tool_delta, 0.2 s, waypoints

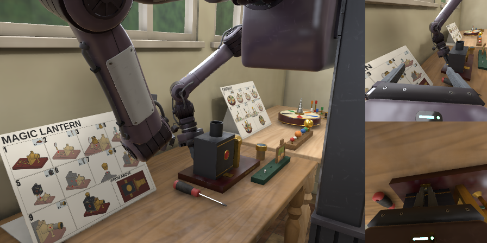R 68 445 1112, 28 93 -23, 65 0 76, 8. L -86 238 808, -1 19 98, 96 26 -4, 110. Base. Camera 1292, 0 25 97, 100 -2 0

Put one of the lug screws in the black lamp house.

R500500500500500500515 L500500500500500500500 B500500500
